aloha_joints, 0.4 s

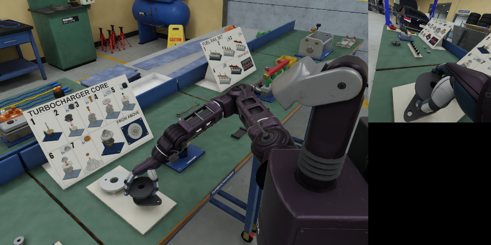R joints 59 87 -74 127 -114 32 -129, 430 -233 79, 6 41 -91, 99 10 10, 66, tips 15 5 103, 18 87 103, 1 81 105, -12 77 102, -24 88 86. Torso joints 647. Base. Camera 252 360 716, 6 -84 -54, -100 -5 -3
[1.030, 1.513, -1.286, 2.214, -1.997, 0.565, -2.255, 0.82, 0.015, 0.005, 0.103, 0.018, 0.087, 0.103, 0.001, 0.081, 0.105, -0.012, 0.077, 0.102, -0.024, 0.088, 0.086, 0.647, 0.000, 0.000, 0.000]

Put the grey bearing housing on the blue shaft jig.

[1.121, 1.587, -1.165, 2.377, -2.130, 0.835, -1.840, 0.64, 0.013, 0.014, 0.101, 0.017, 0.078, 0.105, 0.003, 0.069, 0.105, -0.011, 0.072, 0.102, -0.024, 0.088, 0.086, 0.647, 0.000, 0.000, 0.000]
